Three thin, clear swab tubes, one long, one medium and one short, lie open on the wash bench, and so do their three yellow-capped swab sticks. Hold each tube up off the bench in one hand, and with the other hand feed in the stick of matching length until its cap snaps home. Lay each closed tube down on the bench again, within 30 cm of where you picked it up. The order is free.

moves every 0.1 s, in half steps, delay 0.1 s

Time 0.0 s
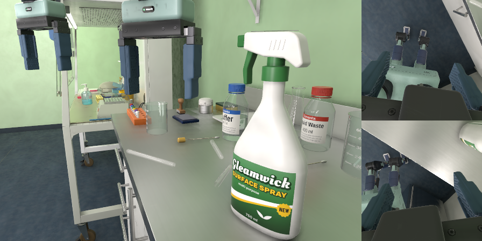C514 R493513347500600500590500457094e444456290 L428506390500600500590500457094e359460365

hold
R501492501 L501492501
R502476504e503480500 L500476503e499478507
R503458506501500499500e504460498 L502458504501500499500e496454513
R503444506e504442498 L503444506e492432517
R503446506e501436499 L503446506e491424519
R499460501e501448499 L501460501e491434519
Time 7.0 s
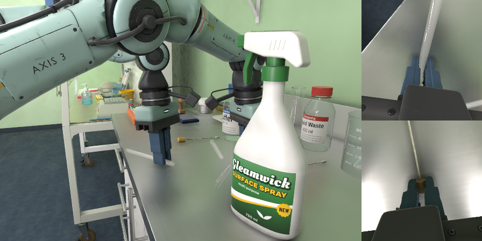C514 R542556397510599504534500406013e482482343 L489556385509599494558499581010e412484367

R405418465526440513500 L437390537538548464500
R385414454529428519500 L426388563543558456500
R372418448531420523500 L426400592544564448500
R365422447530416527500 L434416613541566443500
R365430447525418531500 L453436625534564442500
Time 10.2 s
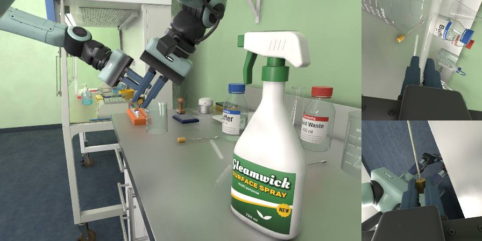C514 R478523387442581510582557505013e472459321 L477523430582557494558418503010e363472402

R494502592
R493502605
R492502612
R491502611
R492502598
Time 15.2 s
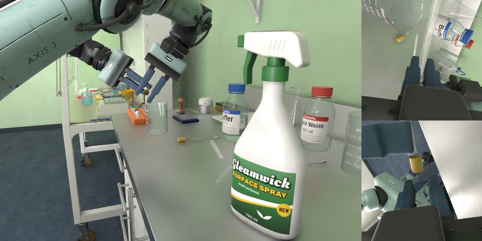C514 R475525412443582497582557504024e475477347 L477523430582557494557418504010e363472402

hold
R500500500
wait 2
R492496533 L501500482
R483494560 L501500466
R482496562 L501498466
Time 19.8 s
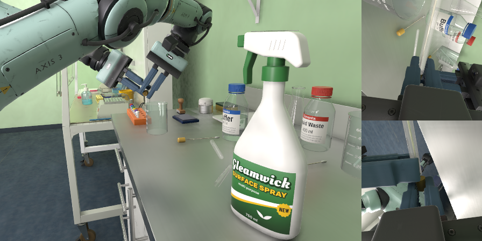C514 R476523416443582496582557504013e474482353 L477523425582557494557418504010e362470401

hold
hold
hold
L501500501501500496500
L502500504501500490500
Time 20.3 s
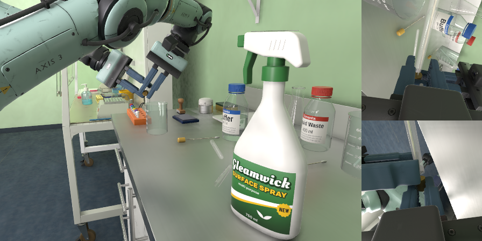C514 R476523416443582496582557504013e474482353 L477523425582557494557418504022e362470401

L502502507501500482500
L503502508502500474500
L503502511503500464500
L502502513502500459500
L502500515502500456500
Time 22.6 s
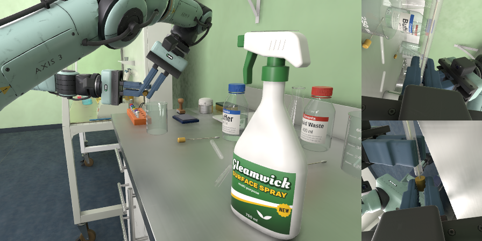C514 R476523416443582496582557504013e474482353 L478522430600509496509400500009e346512422

hold
R499500507500500500511
L500500500
hold
hold
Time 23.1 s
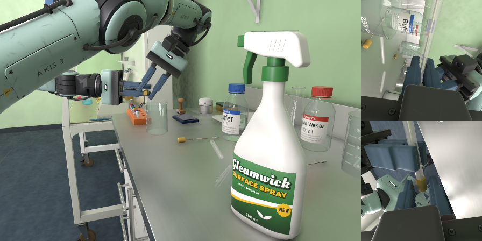C514 R476523418443582496582557504024e473484355 L478522430600509496509400500009e346512422

hold
R501500496
R499502489
R499506477
R499508469
R499508469
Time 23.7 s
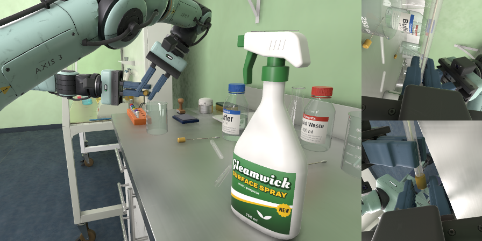C514 R476524415443582496582557504024e474480351 L478522430600509496509400500009e346512422

R499506475503498500500
hold
hold
R500502497500500500500
R500500500500500500476
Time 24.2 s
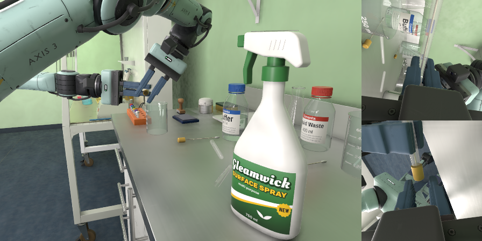C514 R475525412443582497582557506024e475477347 L478522430600509496509400500009e346512422

R500500500
hold
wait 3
R491500524 L502500477
R484500547 L502500459
R482500549 L502500459
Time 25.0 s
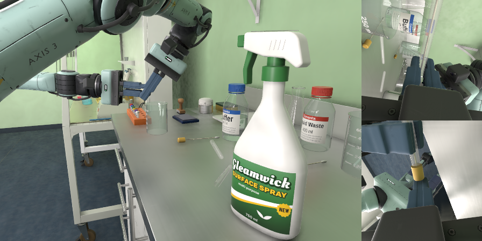C514 R475525413443582497582557505000e475479350 L478523430600509497509400500009e345512422

hold
R486496533504502501500
hold
hold
R490498526
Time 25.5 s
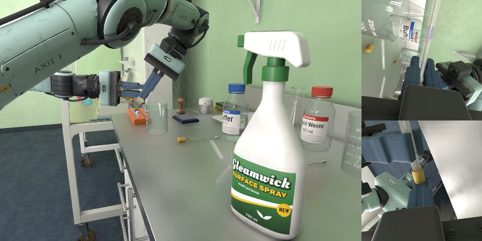C514 R474525416443582493582557504000e473482353 L477523432600509503509400500010e344512422

R490498523
R492498515
R496498504
R502498486
R506500470
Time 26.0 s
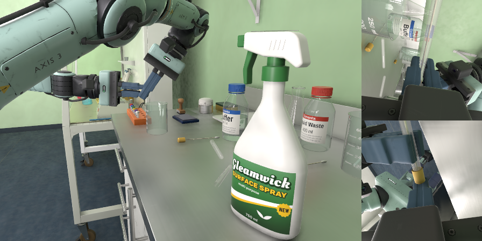C514 R474525415443582493582557504000e474480351 L477523430600509502509400501009e345512422

R505500464
R506500467506502500532
R505500477
hold
R503500494
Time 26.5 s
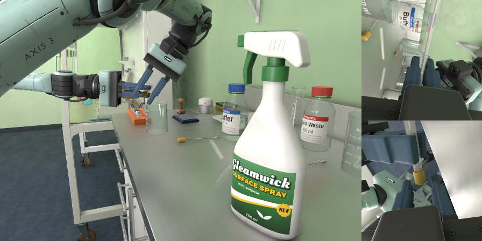C514 R476525409443582497582557505032e475474344 L479522425600509496509400500009e346512422

L500500500
R500500506
R501498511
R501496523
R501494531
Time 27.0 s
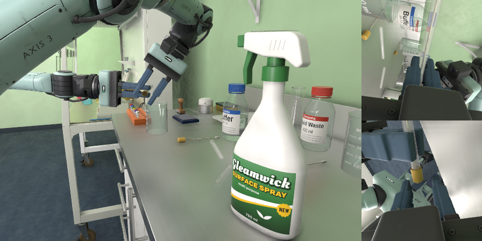C514 R476525409443582497582557505032e475475345 L479522425600509496509400500009e346512422

R501494531
R501496525
hold
hold
R500500503
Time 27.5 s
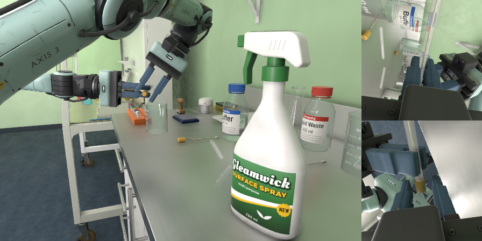C514 R476524414443582497582557505032e475479350 L479522425600509496509400500009e346512422

hold
hold
R500500500500500500468
hold
hold
hold
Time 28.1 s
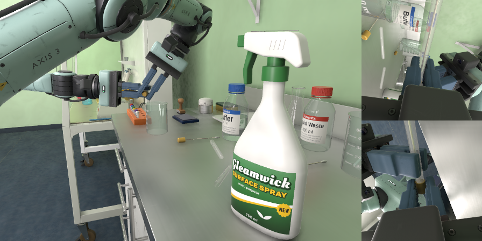C514 R476524414443582497582557505013e474479350 L479523425600509496509400500009e346512422

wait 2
R501500496
R501500493
hold
R503500494
hold
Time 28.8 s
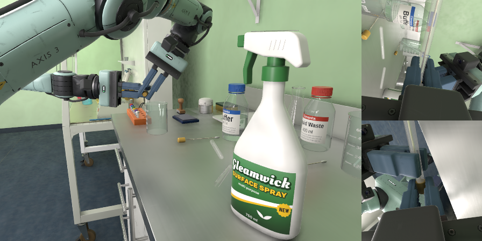C514 R476524414443582497582557504013e475478349 L479522424600509496509400500009e346512422

hold
R503500497500498500519
hold
hold
hold
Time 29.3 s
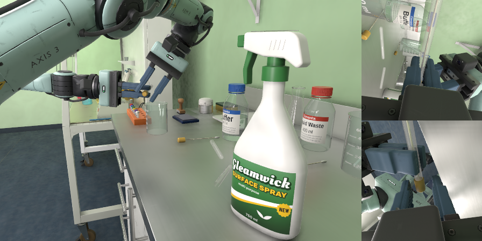C514 R476524413443582497582557505032e475479349 L479522425600509496509400500009e346512422

R500498500
R501496501
R510484501
R523466502
R531456499 L496496496499500504500
R531458493500500497500 L488492492499500510500
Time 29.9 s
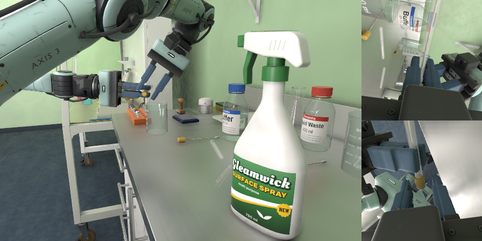C514 R478521413443582497582557505032e475481351 L479522425600509496509400500009e346511422

R534462477501500490500 L477486484498498523500
R546464461501500482500 L462482473497494538500
R560468446500498476503 L453480465495490550500
R568492443502498474500 L453486457494488557500
R571520446503498473500 L455494454493488558500
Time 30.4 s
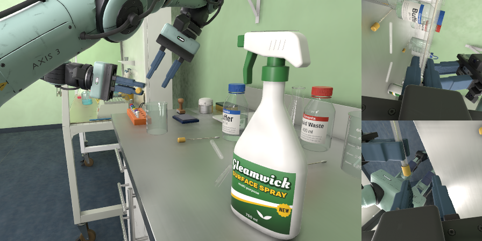C514 R487513408451587497587549506035e475477348 L473520420596529498529404502009e345481411

R571542449503500473504 L461500454493488556500e551330352
R568558459502500472500 L473512459493488556500e565376367
R567570469502500472500 L486532465491488554500e579420393
R564580477502498472503 L499554472491488557500e591454418
R570592488501498469500 L512576478489486563500e613484438
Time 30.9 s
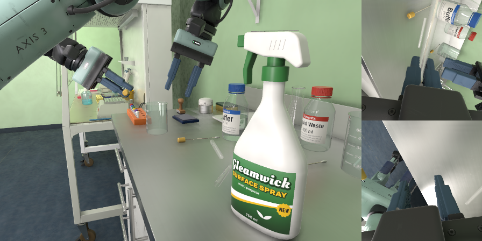C514 R500523399468595498594532506042e476471339 L468523411578562501562422510009e358457388

R582610499503498464500 L518594481486484574500e638512453
R590616512503500462500 L522610485484482583500
R590612526504500460500 L524614489481482589500
R579590532503500467500 L522614493478482586500
R559562533502500474500 L520608493478484580500
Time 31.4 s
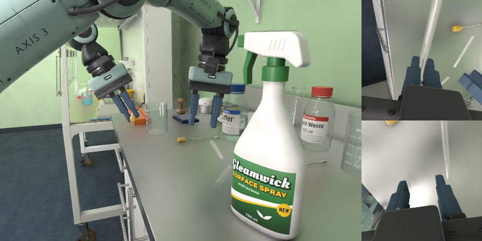C514 R515541399489599499599512507042e478474339 L471540408543590499588458522009e381461381

R538536524 L515590495482488562500
L513568495488492540500
L510546498494496522500
L506528500
R500500500
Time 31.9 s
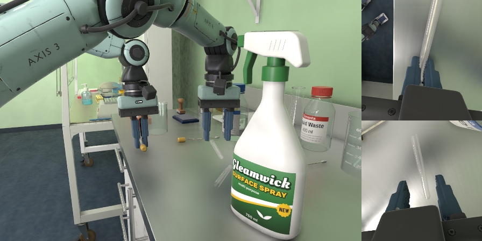C514 R523550403500600499600500507042e479479344 L475558407504599491595500532009e406486381

L501506501500500500517
hold
L504506501
hold
hold
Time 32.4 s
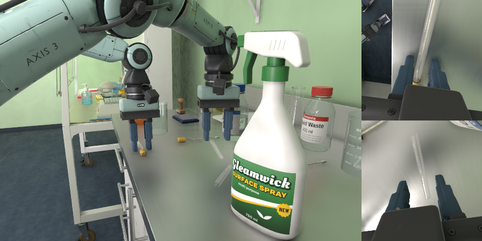C514 R523550403500600499600500507042e479479344 L475558407503600491594500533025e406486381

hold
hold
hold
hold
R503516503500498500491
R505532507500496500488
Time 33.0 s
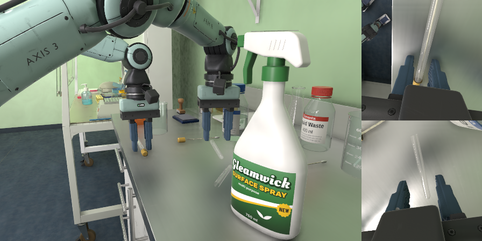C514 R523550403500600499600500507042e479479344 L475558407503600491594500533025e406486381

R505546507
R503550506e511520502
R502540504
R500528503
hold
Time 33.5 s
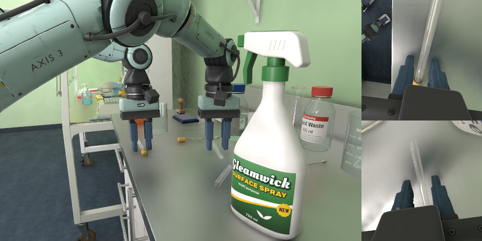C514 R523557404500600499600500509030e481482345 L475558407503600491594500533025e406486381

hold
hold
R501504501500500500470
hold
hold
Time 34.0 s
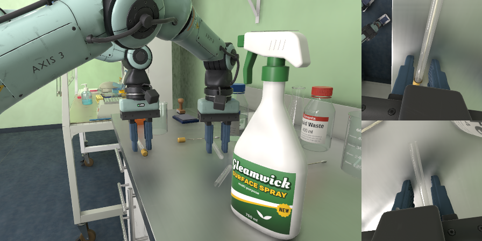C514 R523558404500600500600500509010e481483345 L475558407503600491594500533025e406486381

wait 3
R500492500500498500500 L503494500
R499478501500494500500 L504480501500504497500
R496458502501474496500 L506466503505518486500
R489444501502454491500 L507452504509534473500
R480440501505432486500 L507448504512552457500
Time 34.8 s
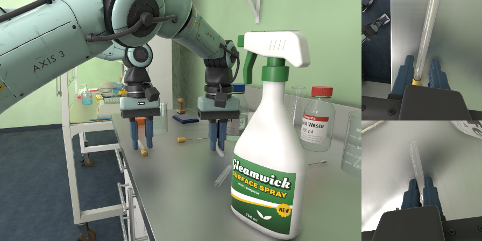C514 R523555404501600500599499516010e480480343 L475555407506599492596497529026e404482381

R475444501506418484500 L510450504510562447503
R466450504509410484500 L512450505507568442500
R459456503511408485500 L513450504502568439500
R453462503513406485500 L511448502497568438500
R448466504515406487500 L509448502492568438504
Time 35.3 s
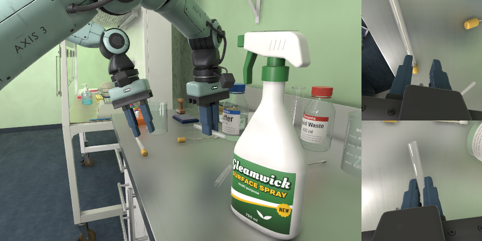C514 R517544405509599508575487565010e476469334 L478546408537592487592462487029e387472389

R444470505516406488500 L506448503485568440500
R441472505518406492500 L504446504478568442500
R438474506520406493500 L503444503472568445500
R436476504520406496500 L500444503468568446500
R436474504520406499500 L499446501464564451500
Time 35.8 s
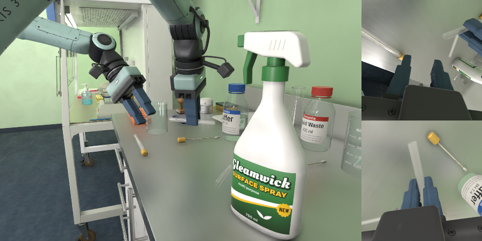C514 R507539406507597524526475593010e474463326 L479537408555572458561431461033e379480402

R435474503520406502500 L496450502463558458500
R438472503520410505500 L494460500469544469500
R443472500517418505500 L493474499478532480500
R455474499514434505500 L494486497
R466480499510454504500 L497494497494510495500
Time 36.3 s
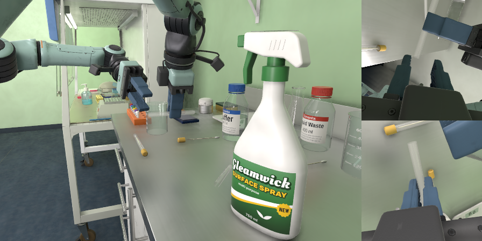C514 R494533407485593535465462586010e475461318 L478527408549544425524410464033e391504406

R479488500506472503500
hold
R497498500
hold
hold
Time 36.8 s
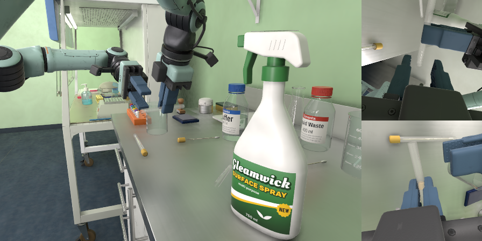C514 R490531406478591535452459577010e476462318 L478526408548542423522409465033e393505405

hold
L504504493
L512510484499500501496
L524518471
L532524459500498500496
L534526460500498500500
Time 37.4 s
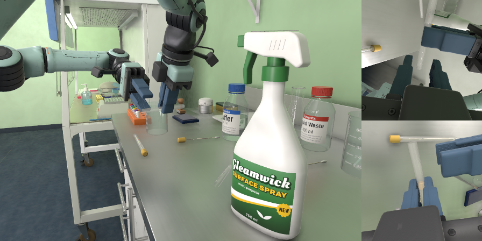C514 R490531406478591535452459577010e476462318 L481528405548541422522409465027e393505405

L527520468
hold
L508506491
hold
L501502499
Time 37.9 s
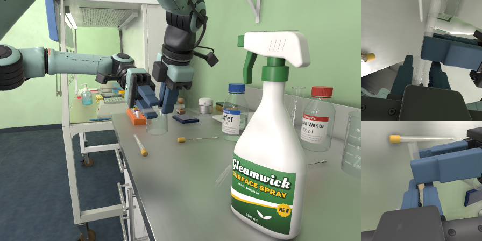C514 R490531406478591535452459577010e476462318 L484531400548541423522409465027e393505405

L500500500500500500472
L500500500
L500500500
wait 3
R500500500500500500522
hold
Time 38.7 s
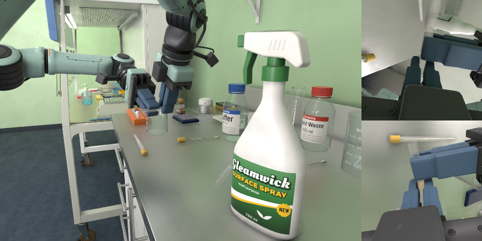C514 R490531406478591535452459577010e476462318 L484531400548541423522409465009e393505405

hold
hold
R500498500
R501494499
R504482493
R508464485
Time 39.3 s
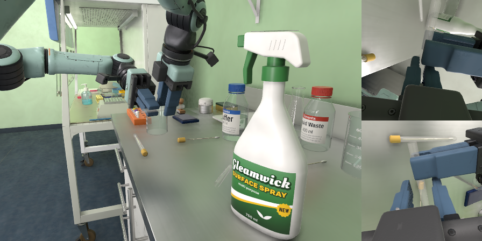C514 R490531406478591535452459577032e476462318 L484531400548541423522409465009e393505405

R512450481499502499500 L496498507
R515448481496504496500 L492492520500498500500
R518472495490508491503 L485480549500490500500
R525508520482514484500 L475466583500476500500
R528554547473518476508 L467454616500462500500
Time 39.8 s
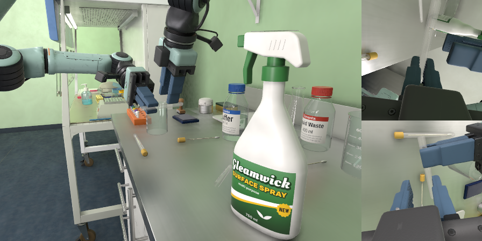C514 R494524404483593532453464581032e474460318 L482529406552541425524409466009e392505405

R527592568466524472500 L462448633500454500500
R522614577463524469510 L463452623500456500500
R518618576463524469500 L470462598500466500500
R513602566468520473500 L482474565500478500500
R511578550478514480500 L490486534
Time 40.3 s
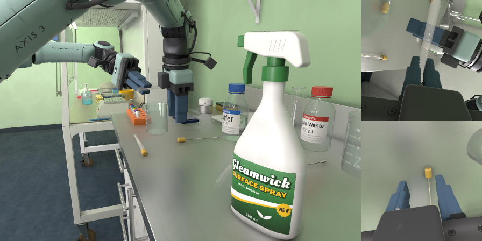C514 R498541416502599512461490592042e477469335 L476521427568542440532409473009e383500410

R507550534485510487500
hold
hold
hold
hold
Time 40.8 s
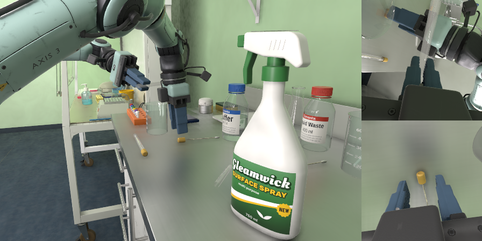C514 R499549422510599503466501594042e475478348 L476519430570542442532409474009e382500410

R503516500500500500491 L500500500
R506532500500500500488
R506546500
R504548501
R501538501
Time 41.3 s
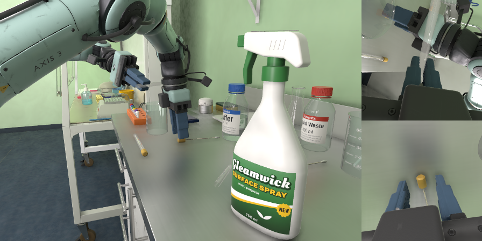C514 R500555422510599503466501594030e476480349 L476519430570542442532409474009e382500410

R500526500
hold
hold
hold
R500504500500500500470
hold
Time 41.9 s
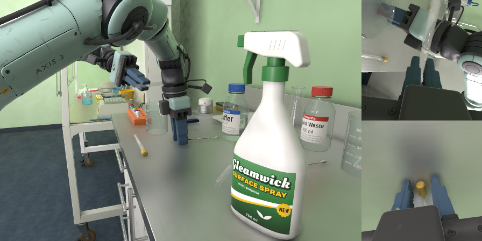C514 R500558422510599503466500594030e476481350 L476519430570542442532409474009e382500410

hold
hold
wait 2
R498494490500500500500
R491480481501498501500
R474456463506492503500
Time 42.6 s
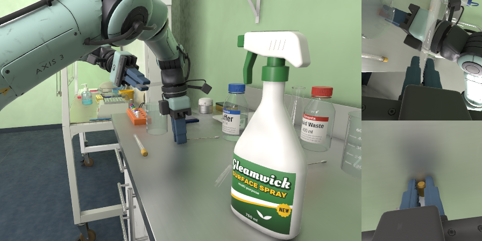C514 R500558422510599503466500594013e476481349 L475520430570542442532409474009e382500410

R454432450513484504500e496426418
R432416432519476506500
R415408425522470509500
R400408420525466512500
R390412419523464513500
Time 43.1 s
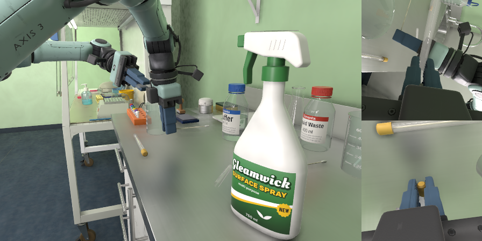C514 R491546412506599513457491590013e475467333 L476520430570542442532409474009e382500410

R379416422525464514500
R373420425523464516500
R365424434525464517500
R365428447522464517500
R373438482519466518500
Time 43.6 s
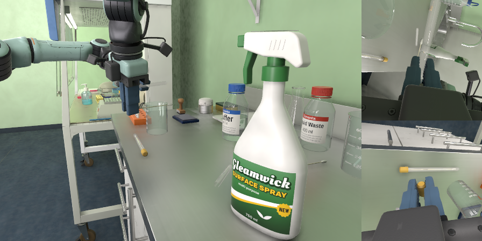C514 R465528396491595531437471572013e455447307 L476519430570542442532409474009e382500410

R395450517516472515500
R431468540512480514500
R467484545
R492494533
R499498518501498501500
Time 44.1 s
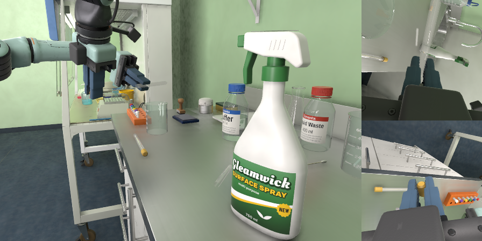C514 R449520399478590537430459559013e454447307 L476519430570542442532409474009e382500410

hold
hold
hold
R501500501
R503498503
R505498507
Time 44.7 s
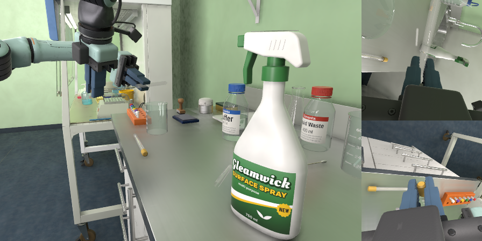C514 R449520401477590537430459558013e454447307 L476519430570542442532409474009e382500410

R506498508
R508500510
R508500510
hold
hold
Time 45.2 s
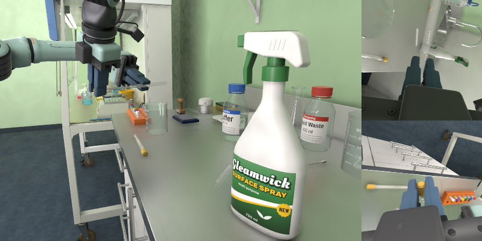C514 R450520402477590537430459558013e456448309 L476519430570542442532409474009e382500410

R501500501
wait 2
R508500510
R516502520
R533502541
R548502560
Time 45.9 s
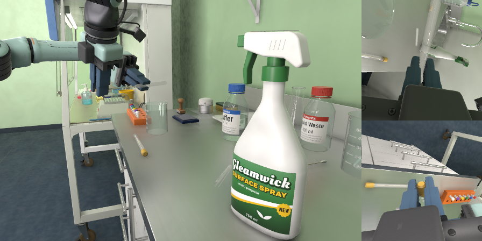C514 R452520404477590537430459558013e459450311 L475519430570542442532409474009e382500410

R561502575
R567502583
R564502578
R554502566
R537502545
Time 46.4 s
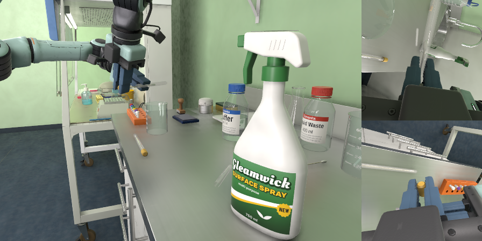C514 R462520417477590537430459558013e468457322 L476519430570542442532409474009e382500410

R524502530
R515500519
R512500514
R510500512
hold
